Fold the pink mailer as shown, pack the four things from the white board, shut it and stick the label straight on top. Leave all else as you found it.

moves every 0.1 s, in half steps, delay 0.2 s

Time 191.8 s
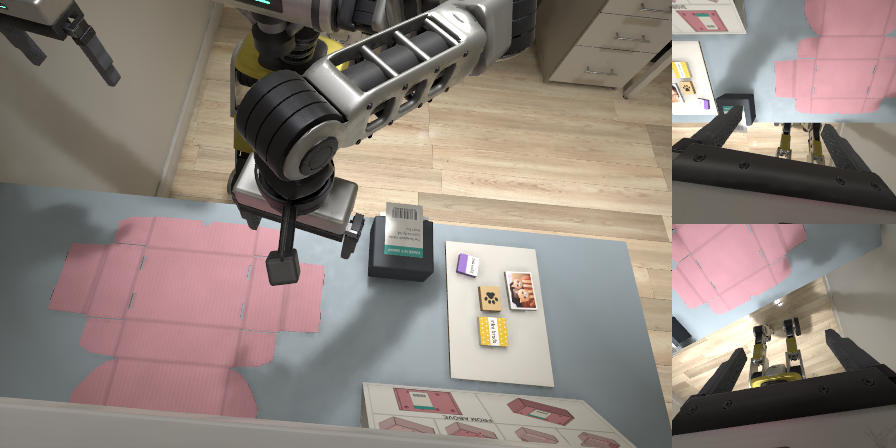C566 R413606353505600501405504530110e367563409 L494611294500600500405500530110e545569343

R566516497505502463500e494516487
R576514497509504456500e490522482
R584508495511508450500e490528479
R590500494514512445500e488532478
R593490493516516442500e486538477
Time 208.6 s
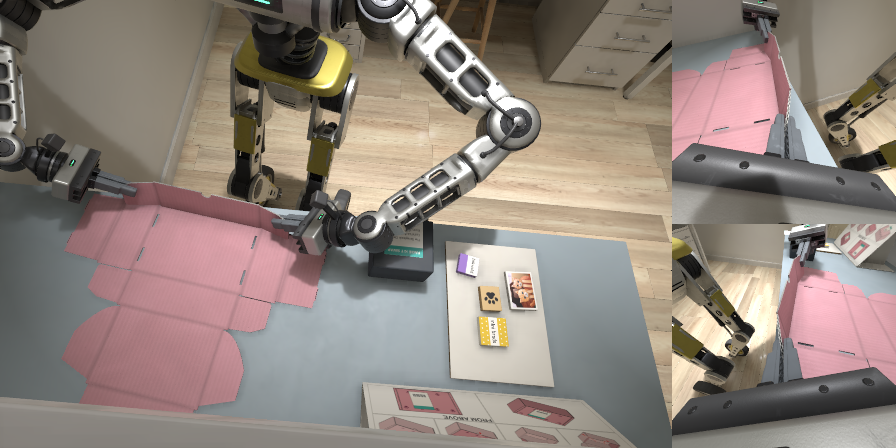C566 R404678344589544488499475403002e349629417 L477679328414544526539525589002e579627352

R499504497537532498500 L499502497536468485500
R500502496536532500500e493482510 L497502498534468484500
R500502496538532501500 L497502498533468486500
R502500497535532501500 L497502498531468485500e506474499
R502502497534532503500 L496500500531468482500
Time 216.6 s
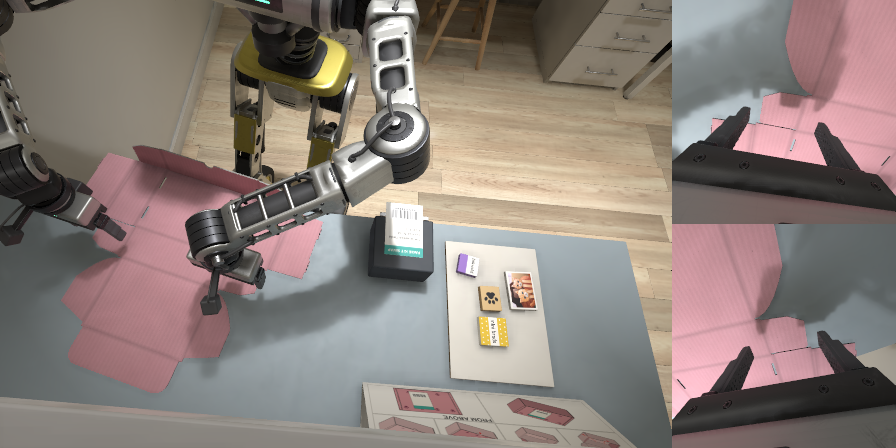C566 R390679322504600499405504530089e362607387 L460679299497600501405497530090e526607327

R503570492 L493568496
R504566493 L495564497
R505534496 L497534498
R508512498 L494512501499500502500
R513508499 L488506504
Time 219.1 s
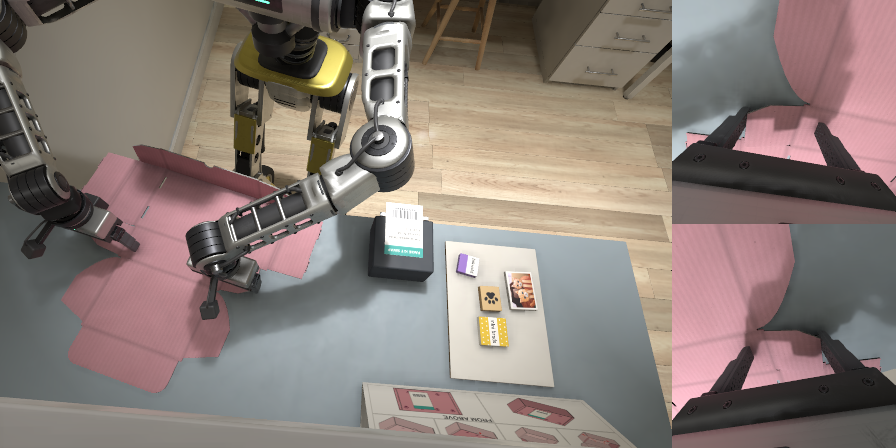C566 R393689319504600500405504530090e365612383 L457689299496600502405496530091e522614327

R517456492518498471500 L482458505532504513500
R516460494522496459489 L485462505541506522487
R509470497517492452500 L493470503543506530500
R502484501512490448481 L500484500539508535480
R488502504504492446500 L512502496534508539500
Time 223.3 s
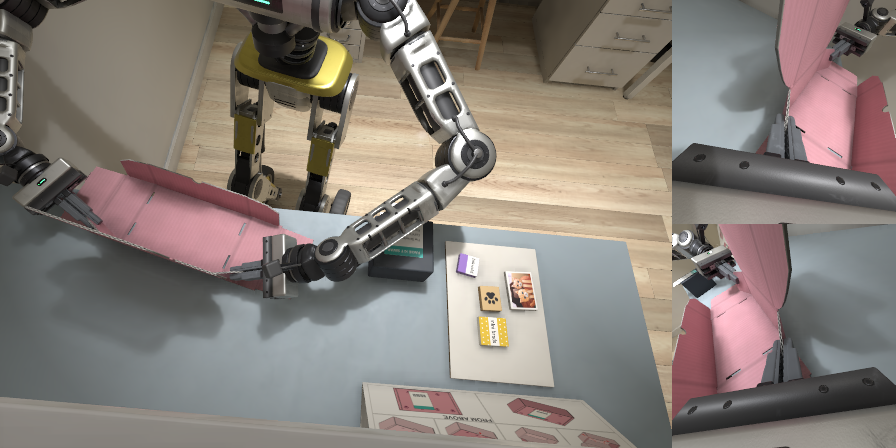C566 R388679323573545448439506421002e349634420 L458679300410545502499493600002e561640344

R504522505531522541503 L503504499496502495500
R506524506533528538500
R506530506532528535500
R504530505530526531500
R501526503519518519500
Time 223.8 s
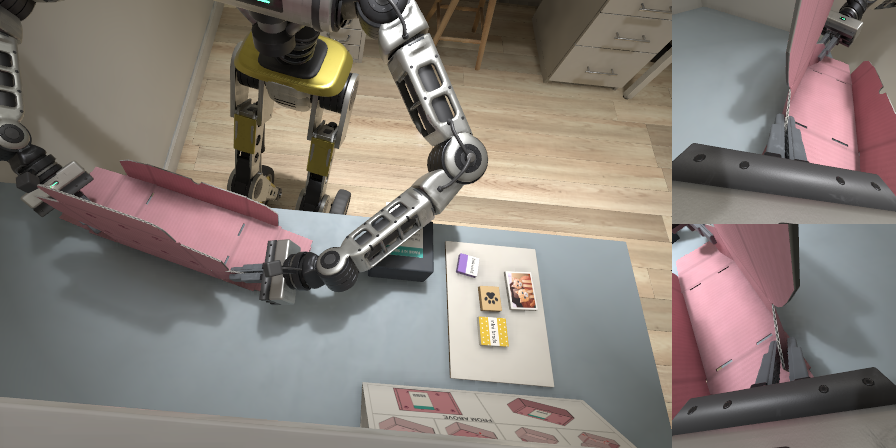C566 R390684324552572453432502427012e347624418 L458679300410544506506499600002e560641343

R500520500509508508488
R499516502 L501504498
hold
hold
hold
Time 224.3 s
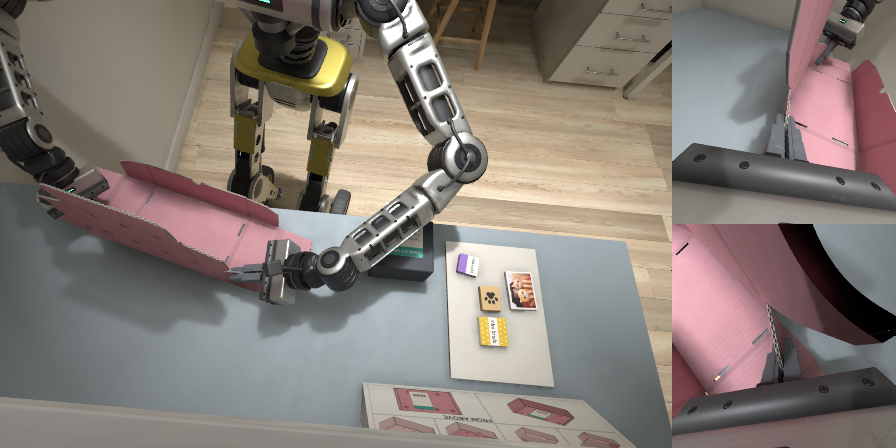C566 R391688325535584459423500436002e348621412 L458680300410544506506500600002e560641343

hold
L500500500499492497520
L506492502500486496500
L531476501499490487500
L556464503500498478534
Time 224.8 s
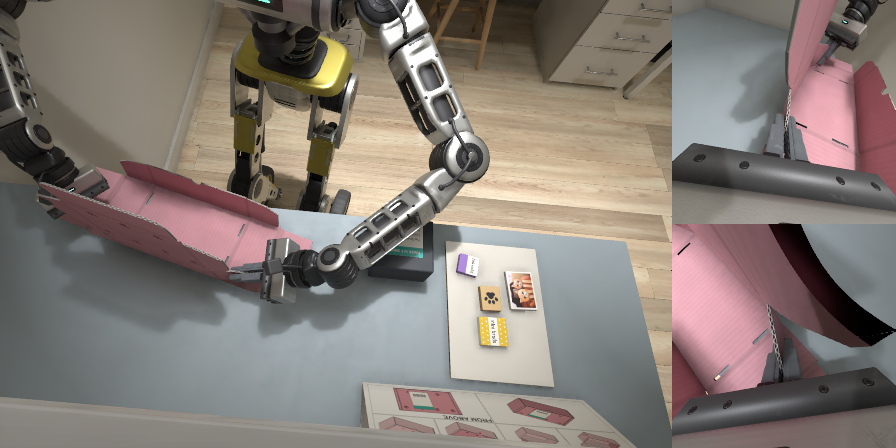C566 R391688325535584459423500436002e348621412 L459679300411545501501500600022e563639344

L571466522501498469500
L575476546501496465540
L573486564501494462540
L566496571503494459522
L535514571504502457500e511468505
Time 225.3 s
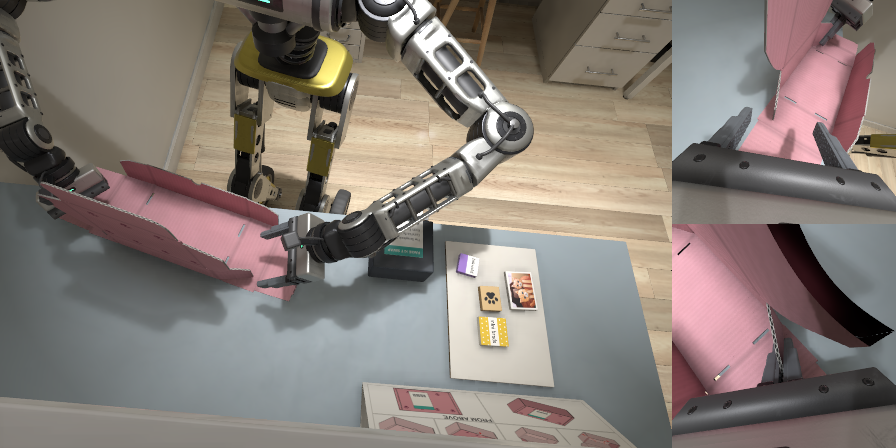C566 R391688325535584459423500436002e348621412 L477671309426567497497500600096e577623350

L505530563503510459500e481486478
L494526539500510474500e481494478
Re500498496 Le489498491
L500502500501502498500
hold
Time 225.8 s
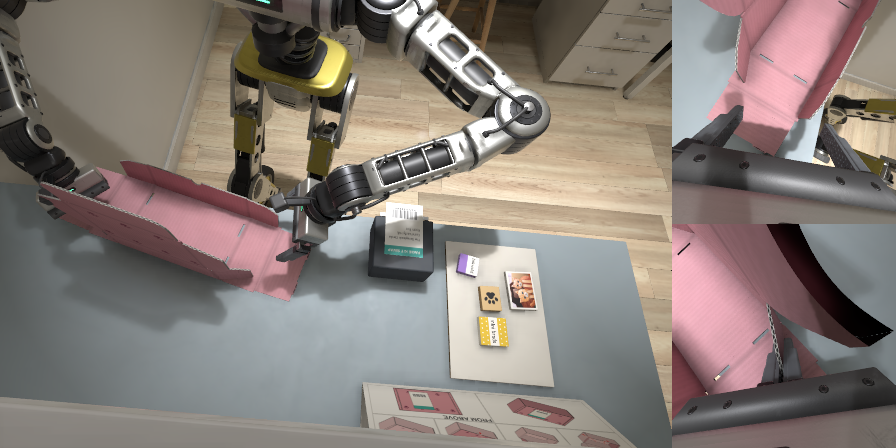C566 R391688325535584459423500436002e348621412 L481675322447585500500500600108e577619349

L494498506502502497460
L478486545500510481460
L459472585497520465460
L448470599494524458460
L443480592494524458460
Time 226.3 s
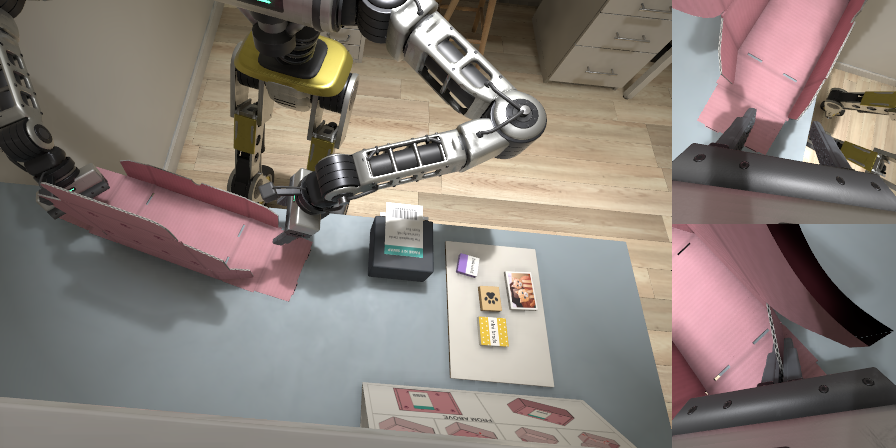C566 R391688325535584459423500436002e348620412 L478673329455589503506500600066e574618346

L434500569495522463464
L425520546495518468500e349490450
L418530535494516472500e344490468
L418532528493516474500e352496485
L437526502495512482500
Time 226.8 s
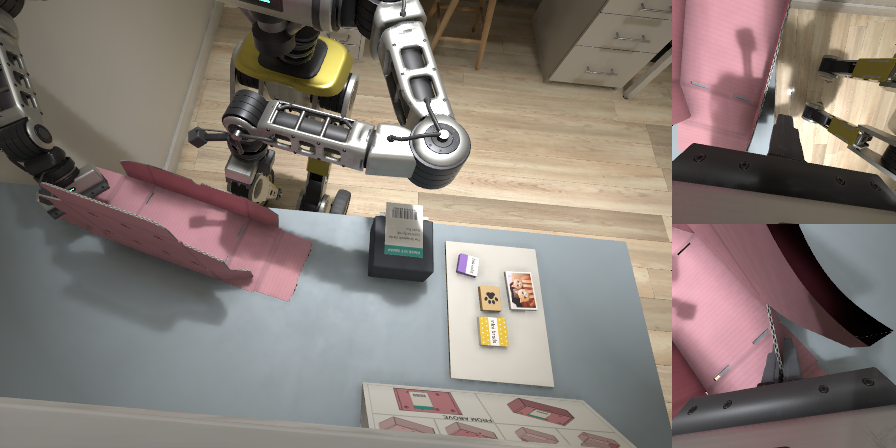C566 R391688325535584459423500436002e348620412 L459673349491600502527500596000e533613327

L458516473498506492500
L476510453
L480508449
L482512448
L482520448
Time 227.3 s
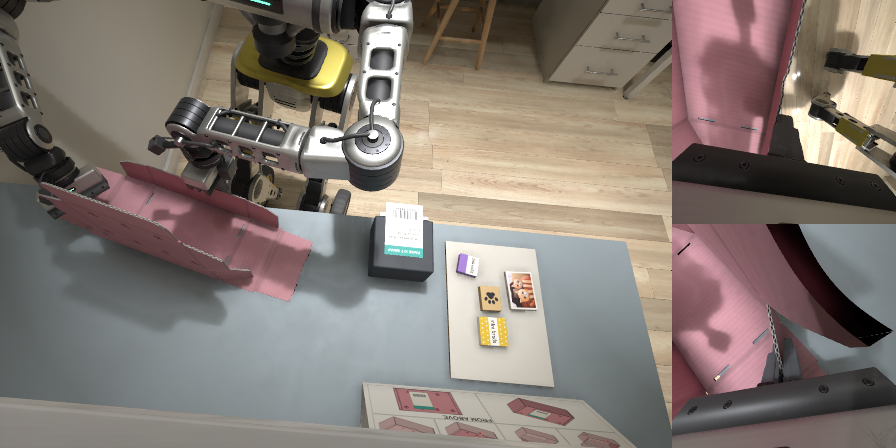C566 R391688325534584459423500436002e348621412 L448677342500600500532500595000e518615327

L484532454
L486540462
L491542473
L493544481
R499516502 L497544486
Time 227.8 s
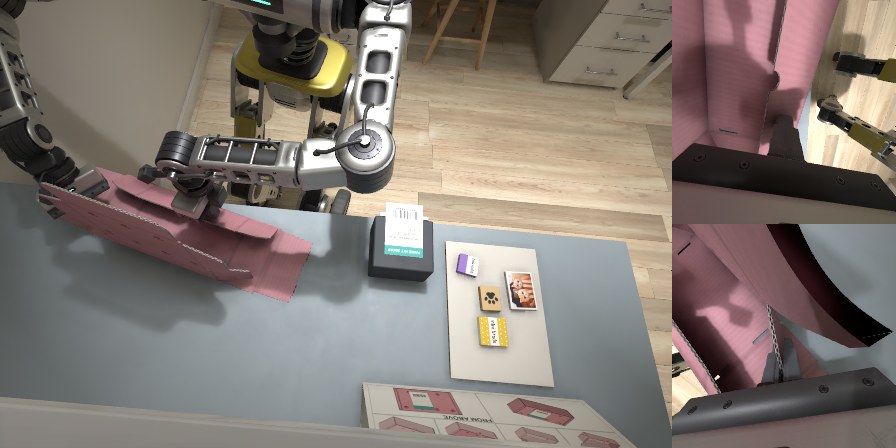C566 R390688325534584458423500437002e348621412 L444682333500600500532500595000e516618328

L498540489
hold
L498534492
L502514501
L506486513e508484498
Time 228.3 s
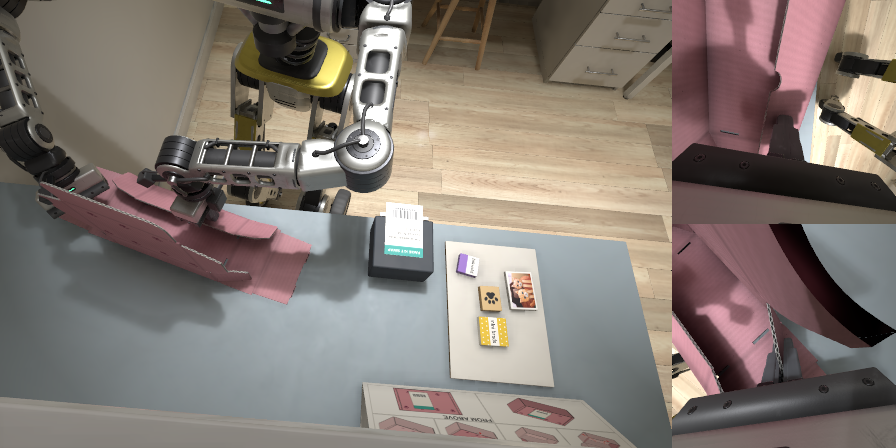C566 R390688325534584458423499437002e348621412 L444683332499600500532500595000e515618328

L511452531e509464497
L520424539501498503537e519458496
L541428517503492514500
L570448484507484526540
L593470455510478535540
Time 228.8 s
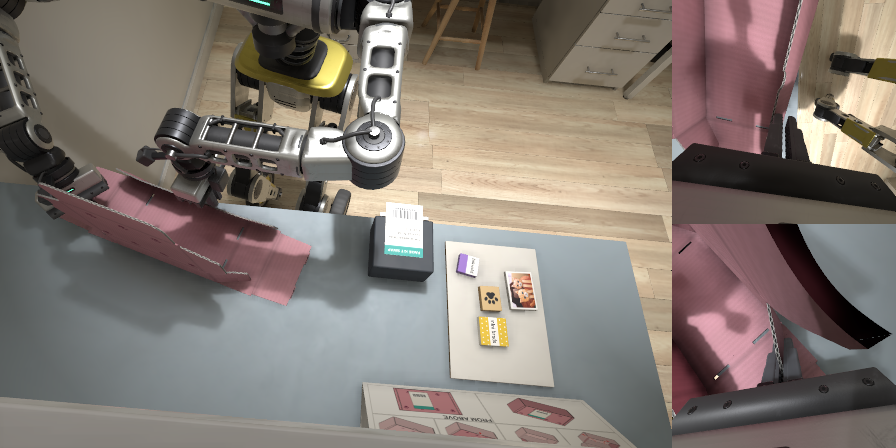C566 R390688325534584458423500437002e348621412 L449671337496600500530501595036e523612327

L601486444510476540540
L594506447507476540533e667524563
L583526456507478538500e639524573
L572542466505482537500
L561550473503484533500
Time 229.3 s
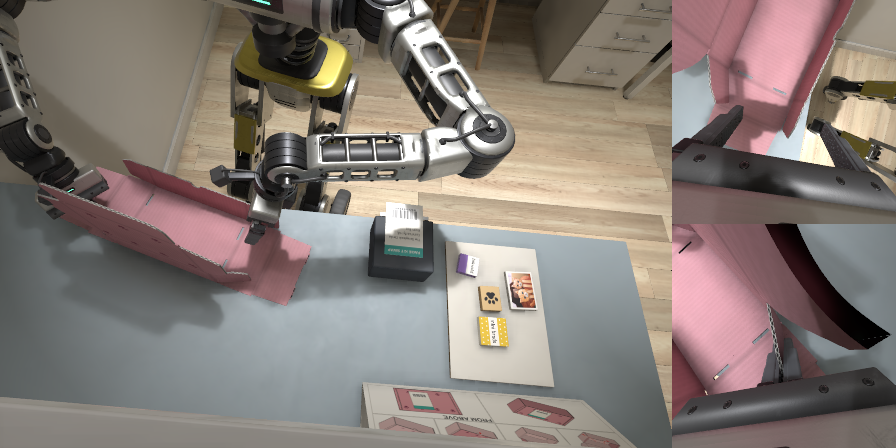C566 R390688325534584458423500437002e348621412 L471668326464593503511501599108e558615335

L537534483501490520500
hold
hold
hold
L500502500
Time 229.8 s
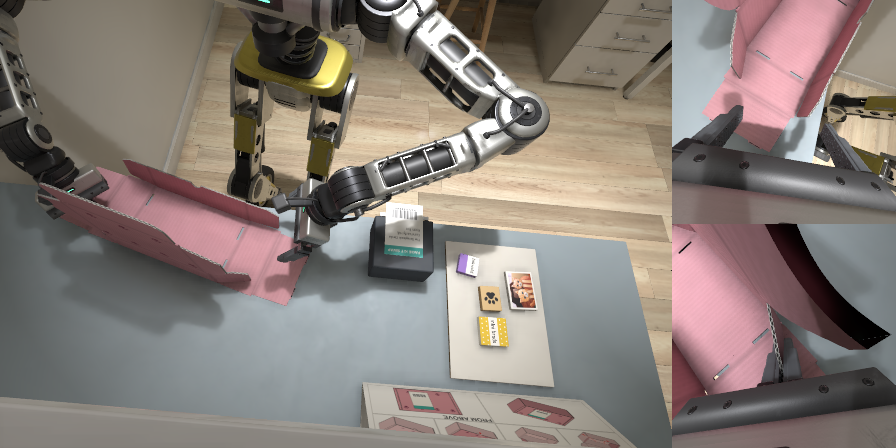C566 R390688325534584458423500437002e348620412 L482675322446584501502500600108e577620349

hold
L487520501500494496500
L466554502502482489500
L453564491500480488500
L458544473500486493500
L466522457500494496500
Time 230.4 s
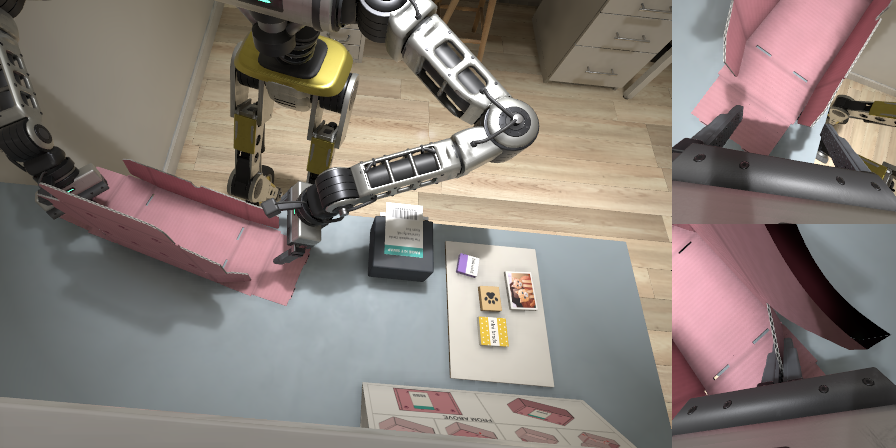C566 R390688325534584458423500437002e348620412 L477682322451587498494499600108e574622346

L470508447
L472502448500504500500
L473502457499510502500e464500479
L474502471499518502500e467498481
L475500486500526500500
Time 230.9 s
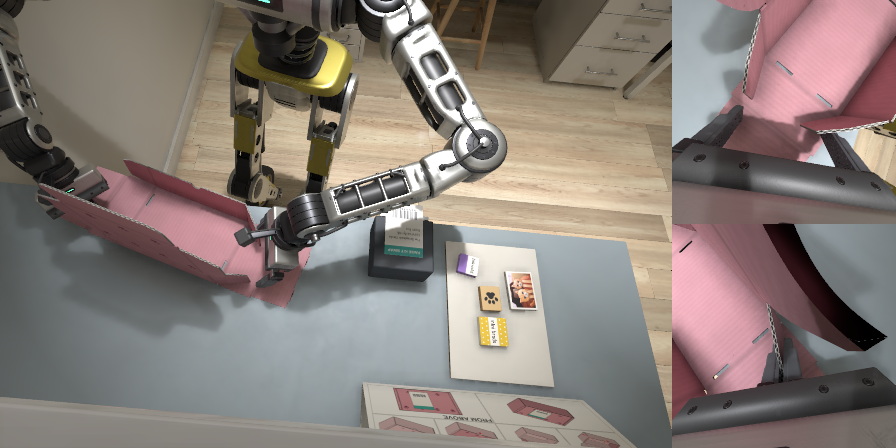C566 R390688325534584458422500437002e348620412 L469687310453588497492499600108e562626339

L479500496498532499500
L480500501498534499500
L481502504500534500500
L481502504500530500500
L485502516500522500500
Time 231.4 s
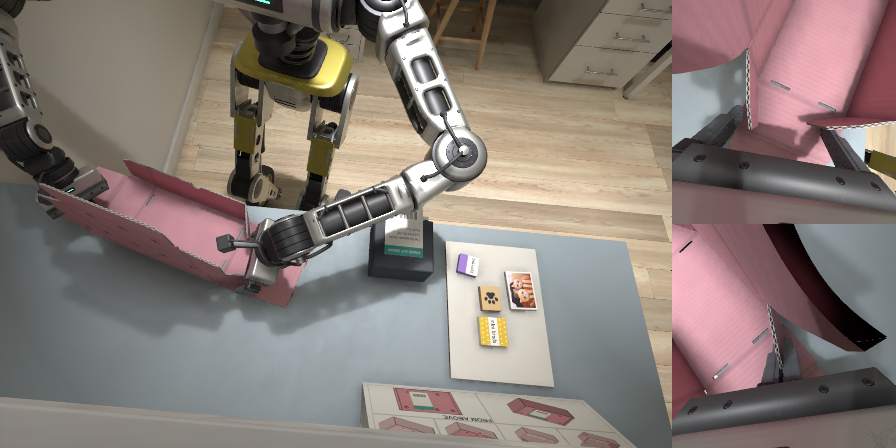C566 R390688325534584458423500437002e348620412 L463687308454588509519500598108e553627334

L488500533500514500500
L486502536500508500460
L474502526500502500460
L462502518502500501460
L454500516
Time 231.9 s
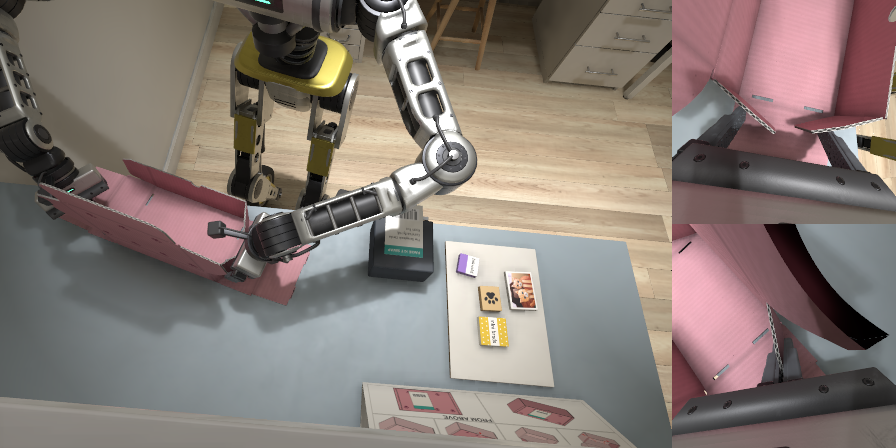C566 R390688325534584458423500436002e348620412 L458687315456588516534500594070e548628333

L451500516e460498488
L449500517
L455500514498500499540
L465502510497500493540
L477502506497498493539
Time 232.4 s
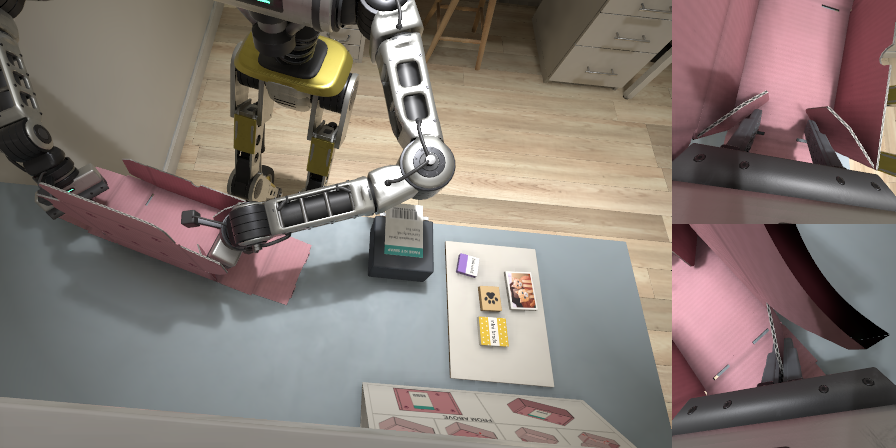C566 R390688325534584458423500436002e348620412 L446687319456588516534500594069e539628330

hold
L498502499
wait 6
L499504497
hold
hold
L499502497
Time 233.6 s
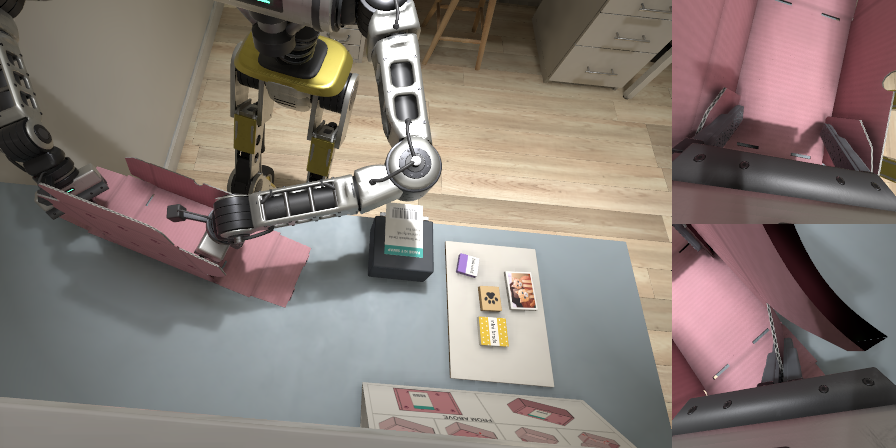C566 R390688324534584458423500437002e348620412 L443687320458590515534500594107e535628330

hold
L497502498499500497490
L486500503495500485490
L474496507490500472490
L469484511488500464500
R502516504502498501500 L473470509488502464500
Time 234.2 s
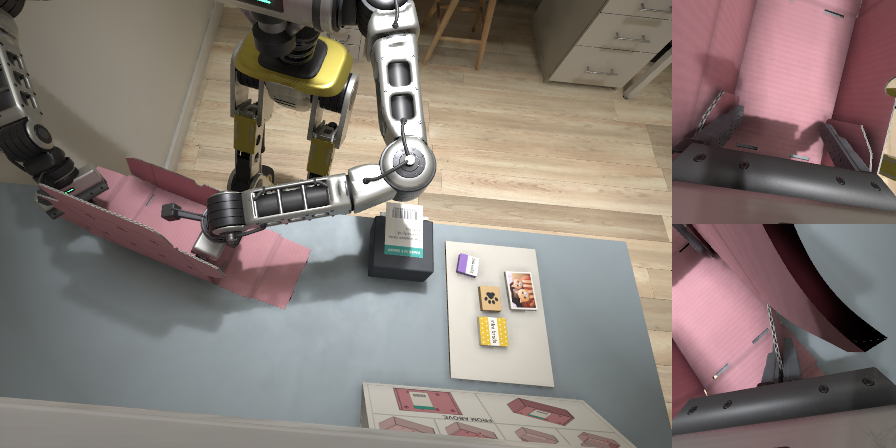C566 R390688324534584458422500437002e348620412 L442687320465593512533500594107e533627329

R502516504 L483450504488502466500
L501432498489500469500e450440501
L525426490491500477500e485438497
L547432483495500485510
L575462472498500492500
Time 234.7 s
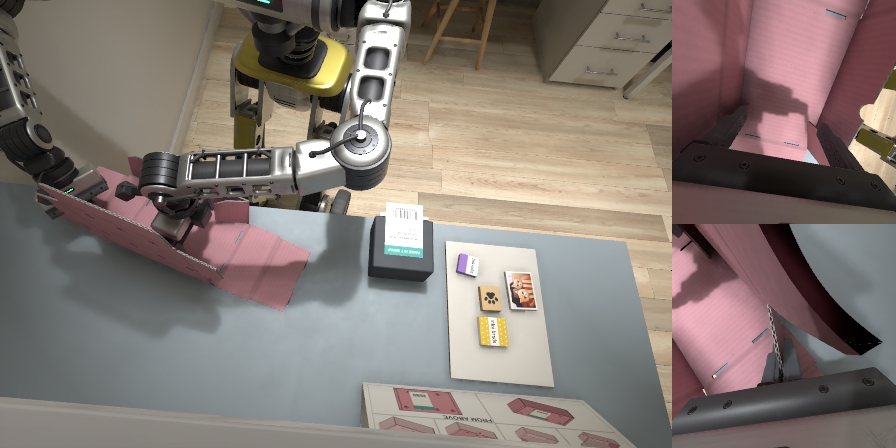C566 R390688324534584458422499437002e348620412 L440673321496600501534500594097e514612328

L586494467499500497504
L560524477
L525536490500500500470
L504530498
L501520498501500498460
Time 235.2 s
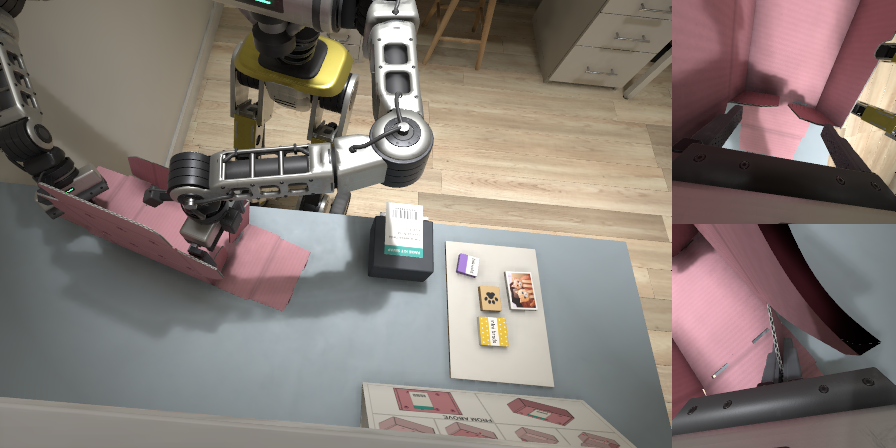C566 R390688324534584458422499437002e348620412 L456671316499600500534500594110e526610327

L500518500500500500471
L500514500500500500500
L504496498500498500500
L514480497502494501508e514484500
L532478487500476507500
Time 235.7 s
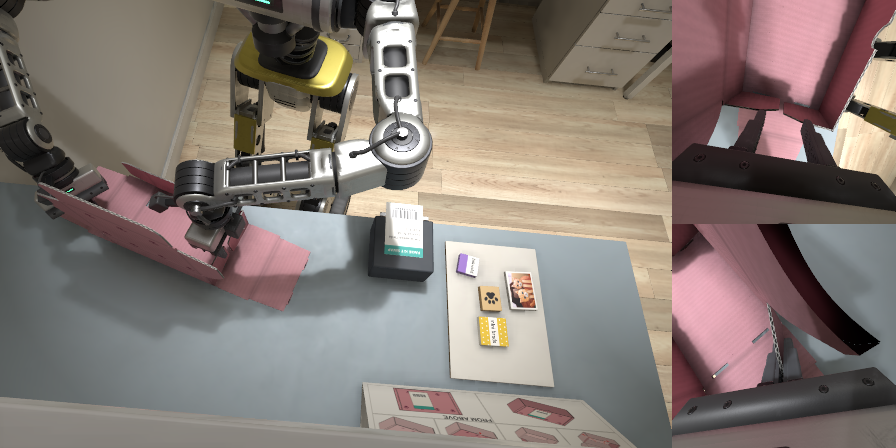C566 R390688324534584458422499437002e348620412 L456674315499600500534500594050e527612327

L548492481500456514509
L560506477502442518500
L560508477504436517506
L551512480503432509500
L540514483505430503506e536502511
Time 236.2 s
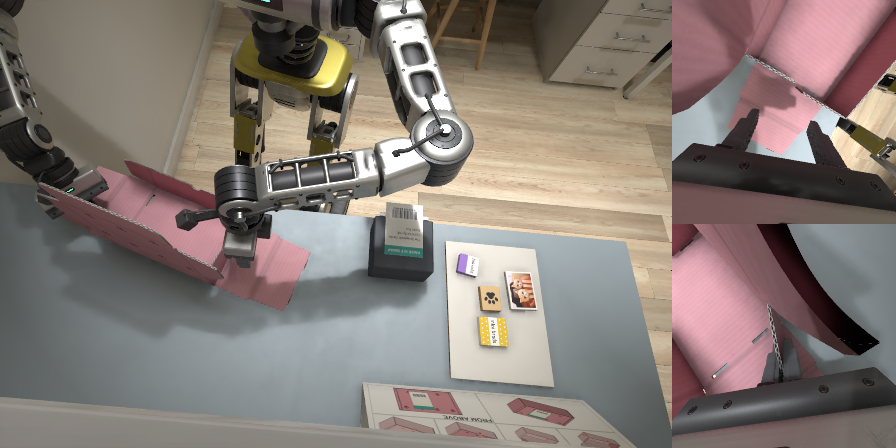C566 R390688324534584458422499437002e348620412 L468671311489599499499501600073e541611329

L530516486507430500500e522496507
L524516489508430495505e508498503
L522516493510428492500
L520518491511424490506
L520520491511424490500
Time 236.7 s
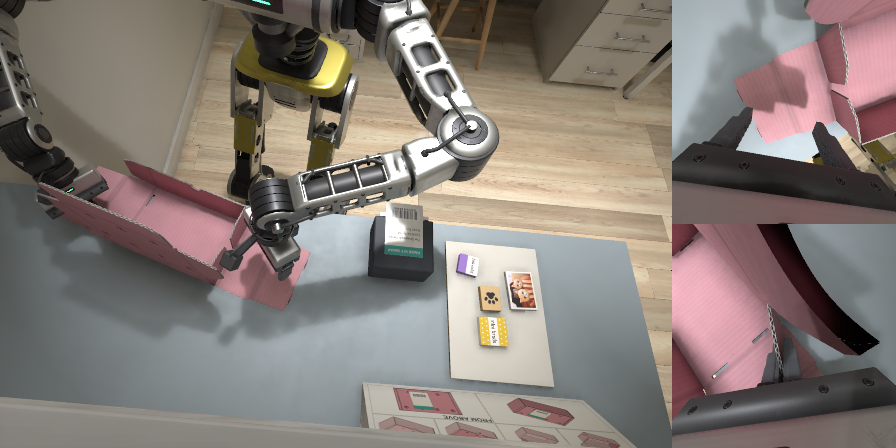C566 R390688324534584458422499437002e348621412 L477675308489599497438496579084e551612332

L519518493510428492500
L512512496508454495500
hold
hold
hold
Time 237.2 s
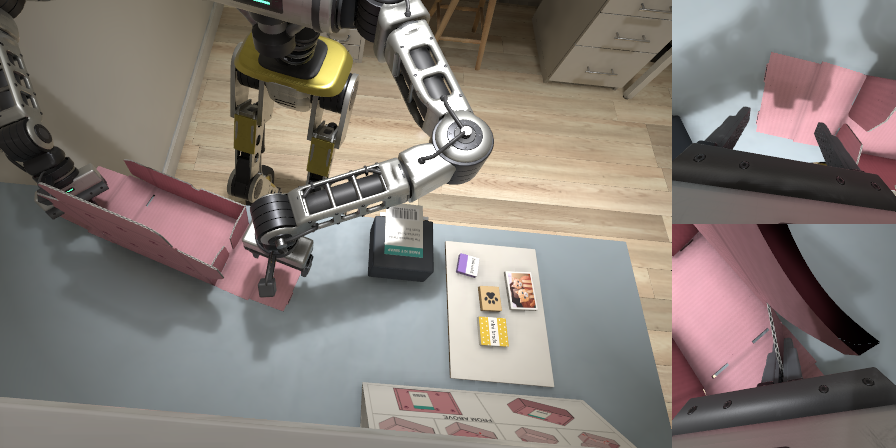C566 R390688324534584458422499437002e348620412 L481679306496600502406496533090e550614331

hold
hold
L497500501
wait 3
L497536491500504500500
L493568481500506500500
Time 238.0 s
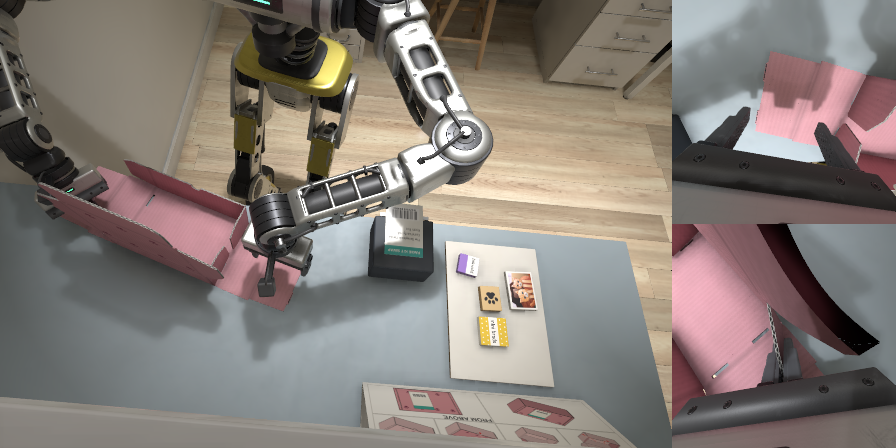C566 R390688324534584458422499437002e348620412 L481679306496600502406496534090e550614331

L494562487500506500500
L496534495e489510498
L493514500e494498498
L489504502
L482502505
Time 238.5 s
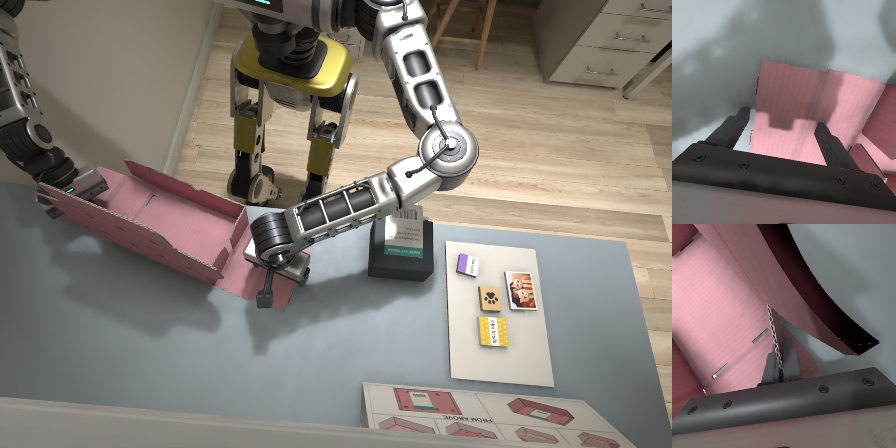C566 R390688324534584458422499437002e348620412 L480690304497600502407496537091e546619331

L482502505500500500500
L488498504497500491500
L488492504493500481500
L488490504491500480500
L488488504494502487500
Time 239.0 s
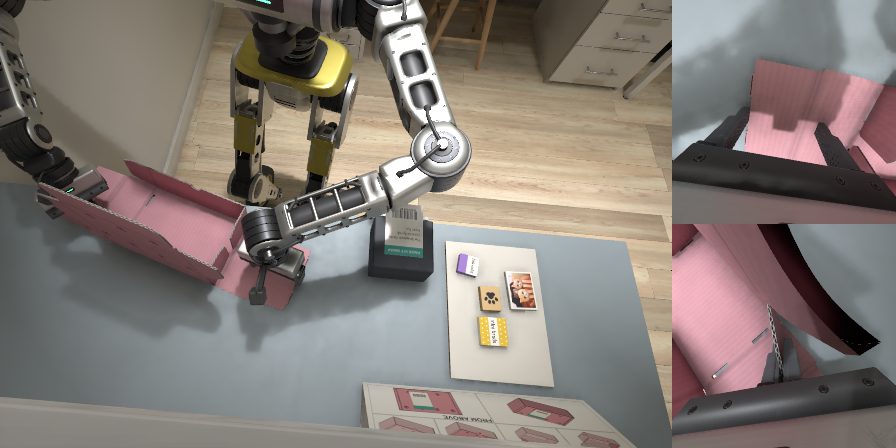C566 R390688324534584458422499437002e348620412 L478689305505600498407505537091e541618329

L485480505501502503500
L481466507506500516500
L476458508510500525500
L472456510513502532500
L469458511513502535500
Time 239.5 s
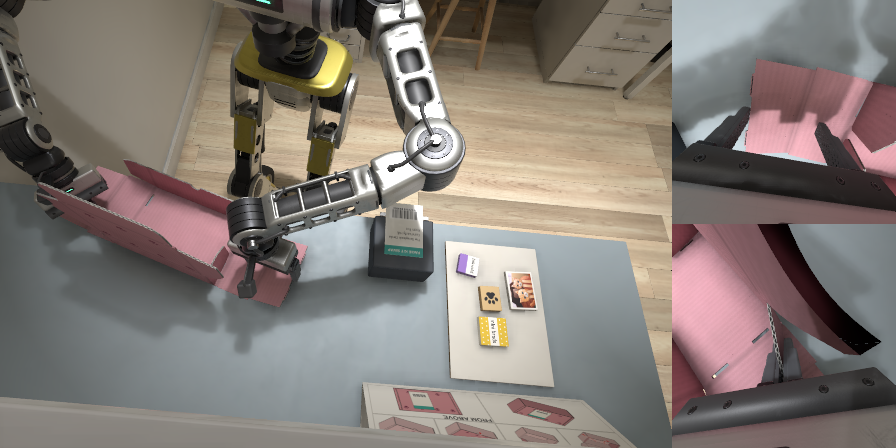C566 R390688324534584458422499437002e348620412 L477684305505600498407506537092e540616329

L465462513513502535500
L460466514515502536500
L459472516515502536500
L460480514515500536500e519512508
L459488516515500536500
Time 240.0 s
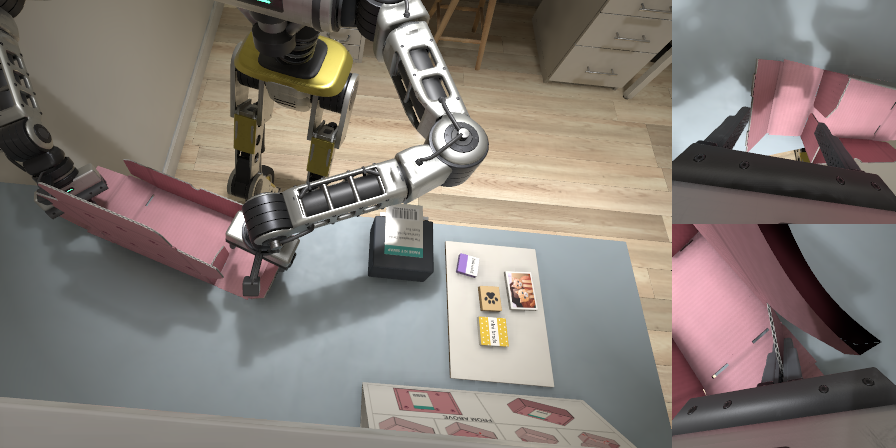C566 R390688324534584458422499437002e348620412 L470672308477597509410476536091e548615331

L459494516515502536500
L468500513514502533500
L508504495509500523500
L550504478505500510500
L572498470503500507500
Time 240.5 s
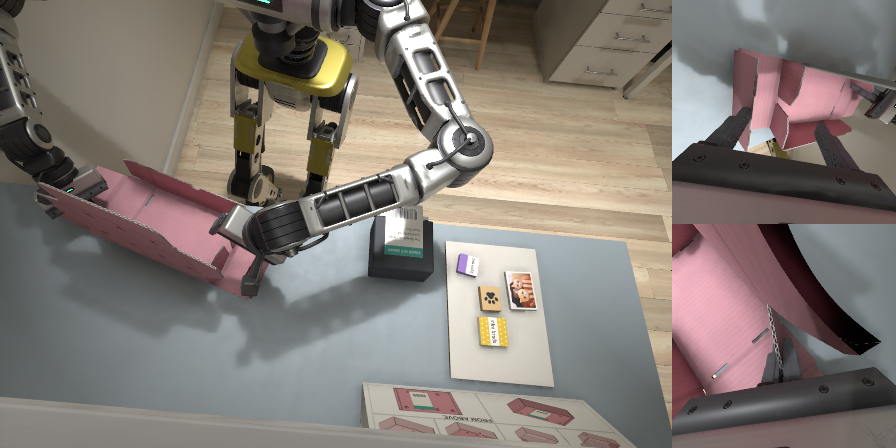C566 R390688324534584458422499437002e348620412 L463668311451585520421447532090e554621333

L573494469
L574496470502500501500
L573502469503500502460e533492519
L569530471505500510460
L560558474507500519460
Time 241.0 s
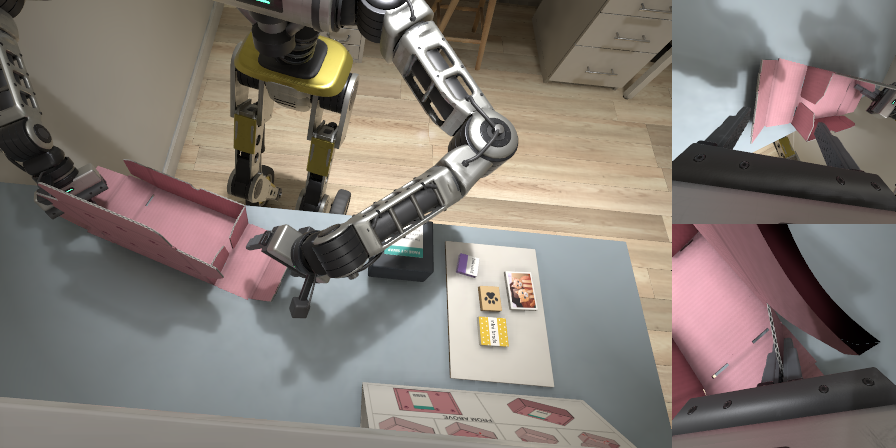C566 R390688324534584458422499437002e348620412 L482667303448583521423444531079e565620339

L539568485508500517460
L517562492506500513461
L502558497503500509500
L500554500502500508500
L500534500
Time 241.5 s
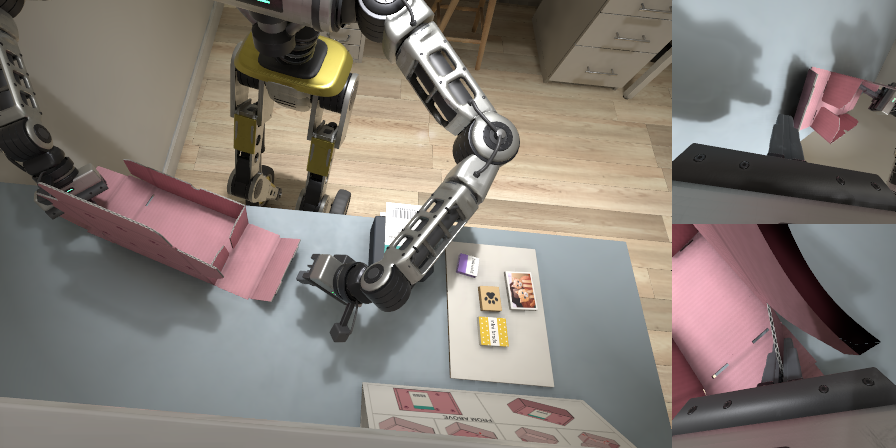C566 R390688324534584458422499437002e348620412 L491683299437573526432432527000e567629343

L498514499502500501500
L498502499
hold
L497500501
L476498508501500503500
L453492517
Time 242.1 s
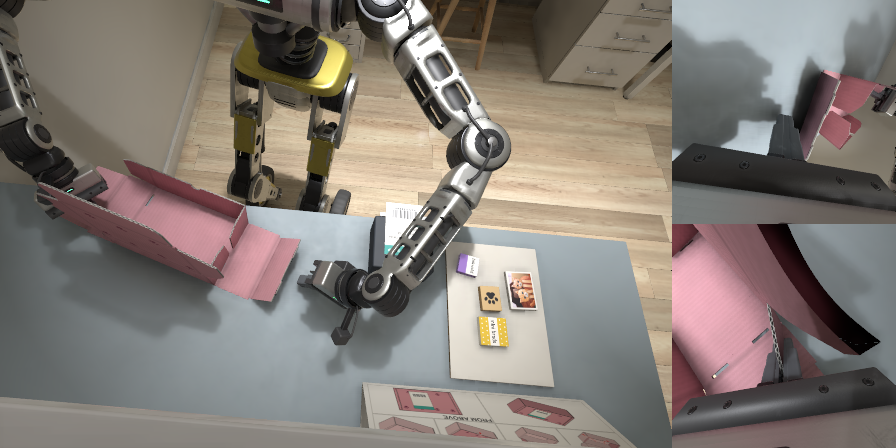C566 R390688324534584458422499437002e348620412 L491687300435572526434430527000e566631343

L446482520502500504500
L449470520503500507510e493492493
L452466519503500507508e494492494
L452464519503500507522e493492493
L449464520503500507500
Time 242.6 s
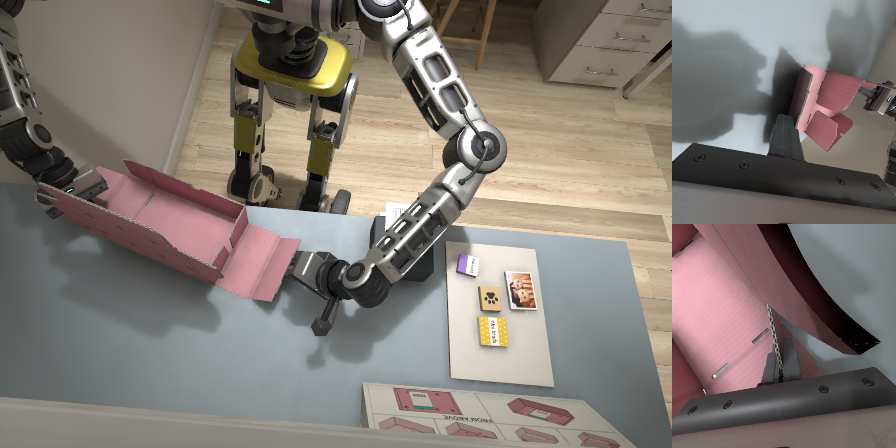C566 R390688324534584458422499437002e348620412 L480682304433569527436427526010e564631341

L449466520505500508536
L446468520506500516500
L444474521507500522510
L444482521506500516500
L444488521501498506500
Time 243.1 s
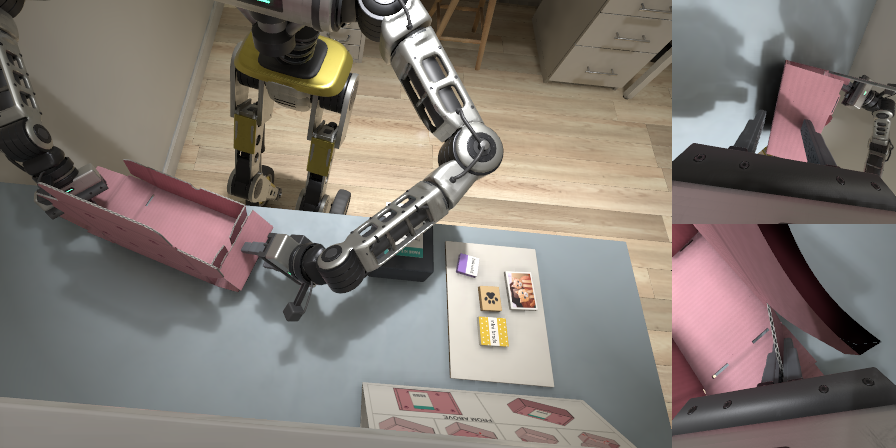C566 R390688324534584458422499437002e348620412 L468674309427562529442422523050e561631340

L450494518493494493500
L458500513485492483495e483470482
L468504508480490475500
L479504503479490474496
L486506500479490474500
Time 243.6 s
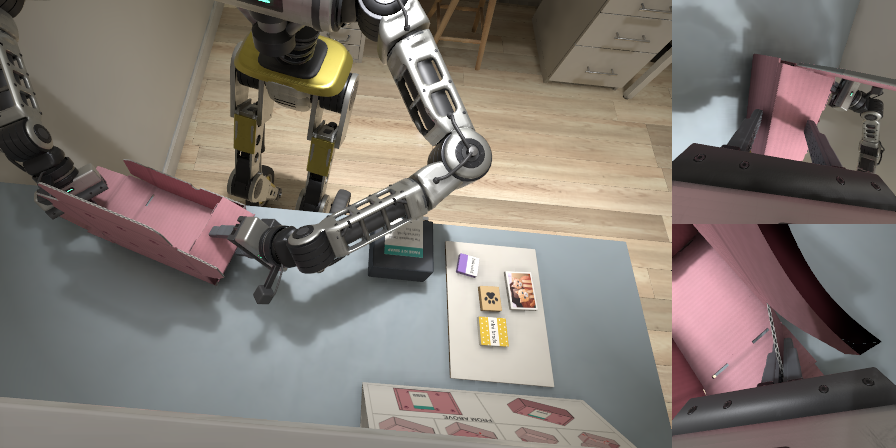C566 R390688324534584458422499437002e348620412 L453671314427565523440424525056e556627336

L489508498479490474496
L492510497477492473500
L495510497477492473500
L496510495477494473500
L496510495477494473495e458468484
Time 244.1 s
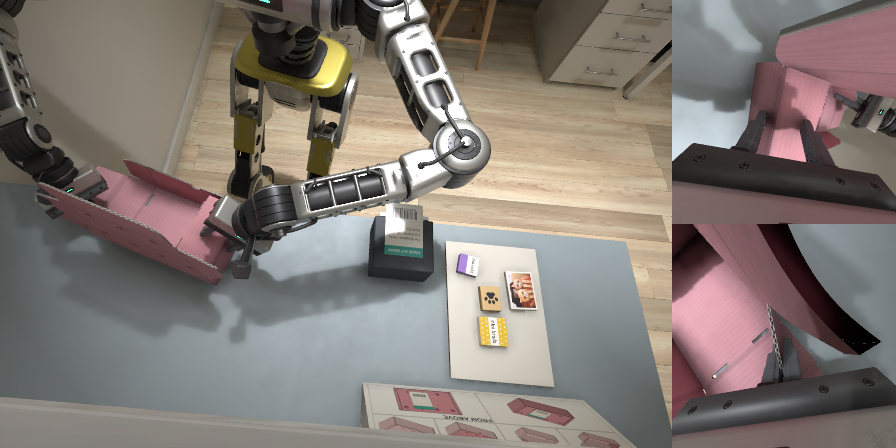C566 R390688324534584458422499437002e348620412 L450672315442582504423444532048e551620332

L498512496477494473500
L496512495476496475496
L497516493472496477500
L495520492471496479495
L498524492471496482500
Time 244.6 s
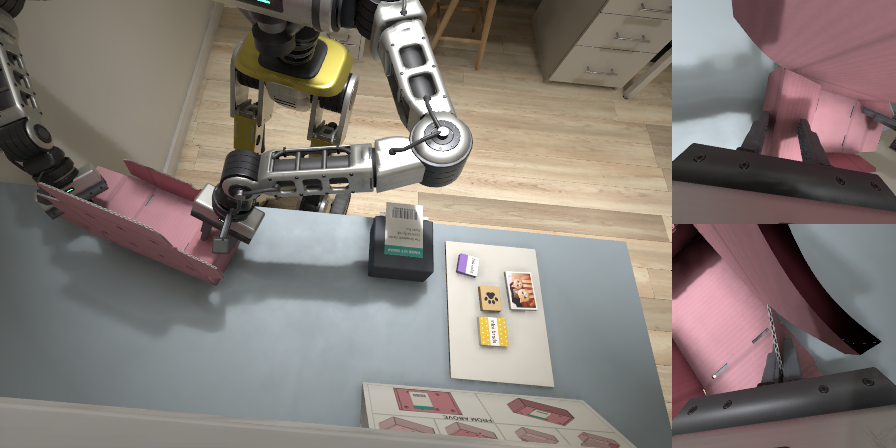C566 R390688324534584458422499437002e348620412 L450674314465592481411473537040e540612329

L497530493471498486496
L501538491468498494500
L500542493471498500500e484522499
L503536492482500502500e493520500
L507524493491500499480e500512500
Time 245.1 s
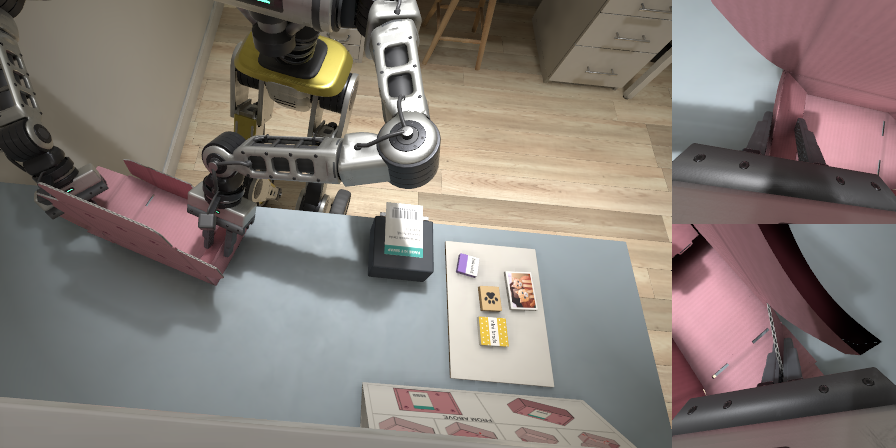C566 R390688324534584458422499437002e348620412 L450680312479584451407498537032e529613327

L514516493495500492500e500504500
L513514494495500485490e487494499
L516512494495500485490e488500500
L514512493499498490490e493502500
L513512494500496493491e493502500
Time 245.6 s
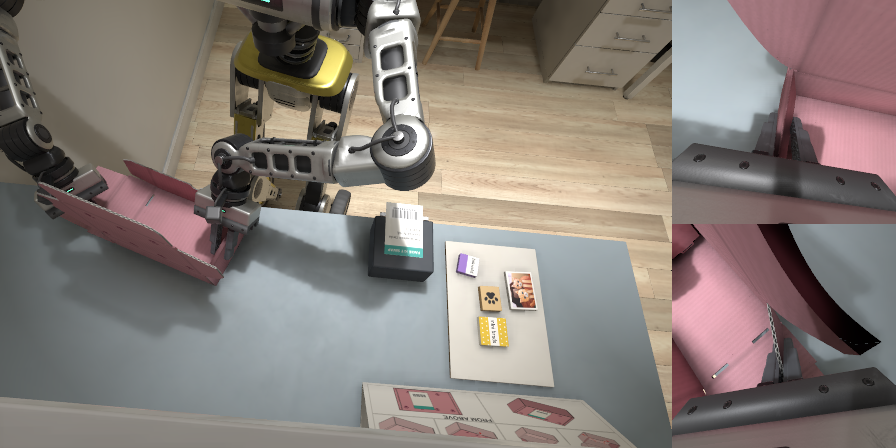C566 R390688324533584458422499437002e348620412 L451682311480580444408503538019e529613327

L510512495498496492492
L510510495498498492493
L508510495498498492494
L508508495498496492494
L508508495498496492495
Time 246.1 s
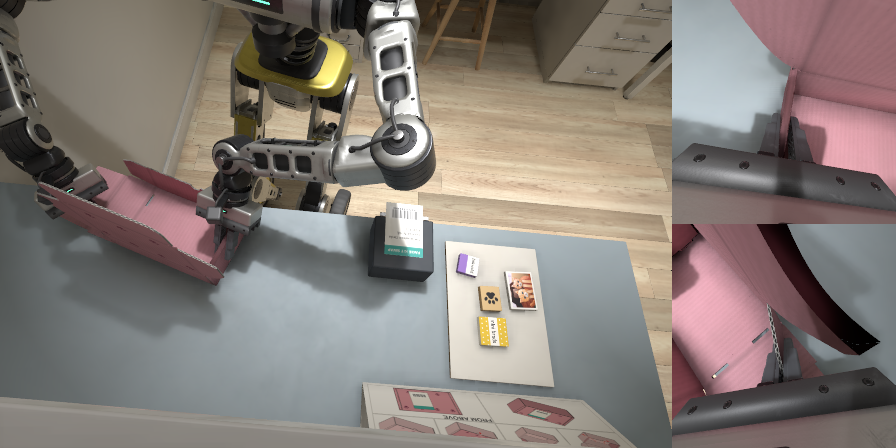C566 R390688324534584458422499437002e348621412 L452682310480580444408504539011e529613327

L507514497498498492497
L507526497
L507536497
L507546497
L507556497
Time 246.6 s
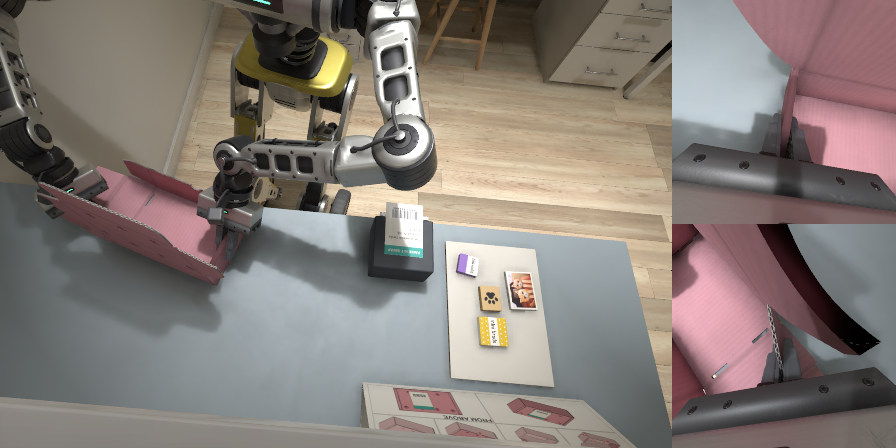C566 R390688324534584458422499437002e348621412 L453682310480580444408504539009e530613327

L507560497502498489508
L508558498
L507544497502496489508
hold
hold
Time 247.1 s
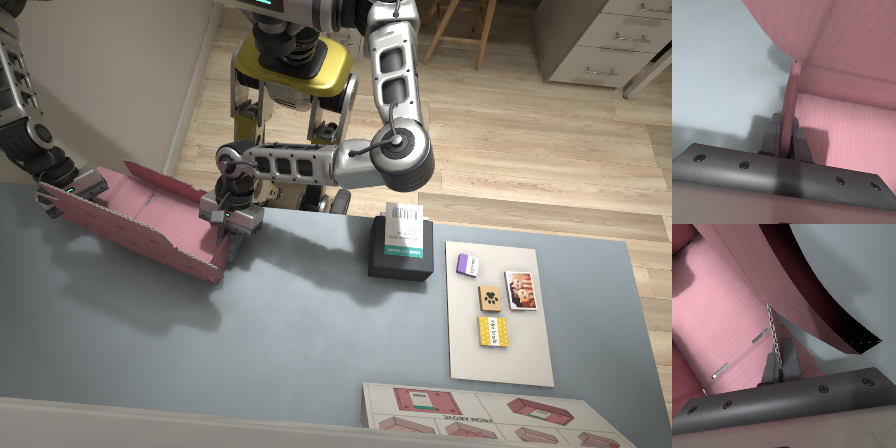C566 R390688324533584457422499437002e348621412 L453686310480580444408504539011e529615327

L503538495496496495510
L503538495498498496506
L503538495
L504536493495496497500
hold
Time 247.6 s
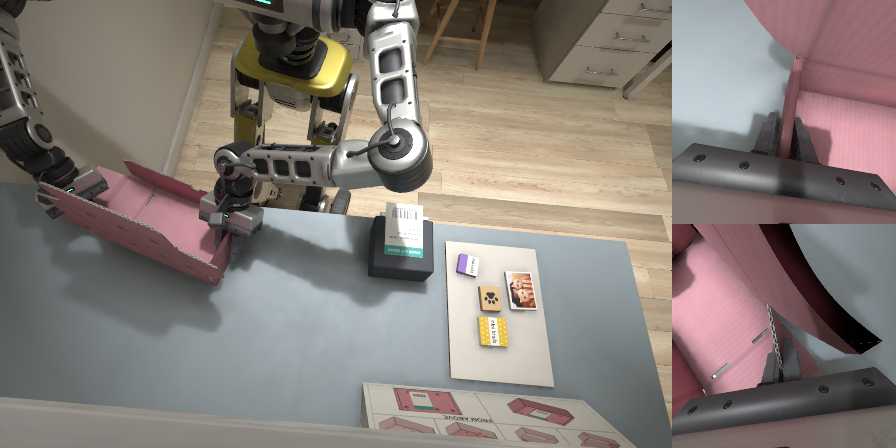C566 R390688324533584457422499437002e348621412 L453687311482582446408505539017e529616327

hold
hold
hold
hold
L503520492494498498503
